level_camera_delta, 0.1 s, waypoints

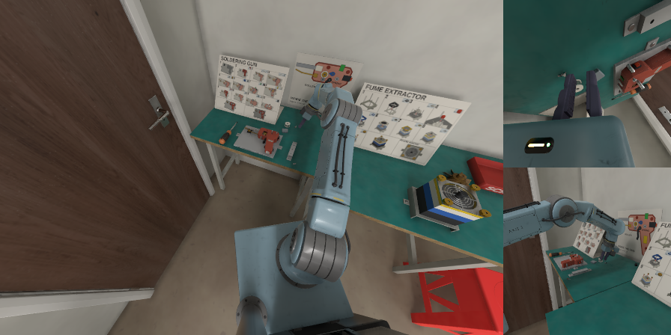R 272 631 728, -36 92 -13, -43 -29 -86, 17. Head -9 55. Camera 687, 0 82 57, 100 0 0

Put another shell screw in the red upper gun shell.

R504511520518456483500 E496500
